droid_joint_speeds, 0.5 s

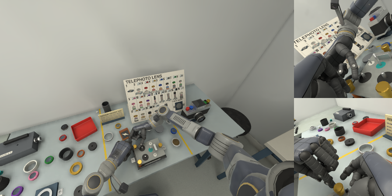R joints 27 46 -80 57 112 -73 -33, 391 25 73, -73 35 -59, 43 90 0, 18, tips 15 24 124, 15 71 126, 6 43 74, -10 40 66, -22 39 59. L joints 7 -30 -11 111 61 -32 -70, 371 41 73, 42 -36 -83, -72 43 -55, 0, tips 21 -44 80, 18 -44 123, 7 -44 75, -10 -40 66, -22 -39 60. Torso joints 689. Base. Camera 111 -8 703, 70 -8 -71, -11 -99 0

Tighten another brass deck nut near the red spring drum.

[-0.09, 0.02, 0.02, -0.08, 0.02, -0.06, -0.06, 0.81, 0.000, 0.000, 0.000, 0.000, 0.000, 0.000, 0.000, 0.000, 0.000, 0.000, 0.000, 0.000, 0.000, 0.000, 0.000, 0.03, 0.07, -0.07, -0.04, -0.10, 0.01, 0.10, 1.00, 0.000, 0.000, 0.000, 0.000, 0.000, 0.000, 0.000, 0.000, 0.000, 0.000, 0.000, 0.000, 0.000, 0.000, 0.000, 0.000, 0.000, 0.000, 0.000]
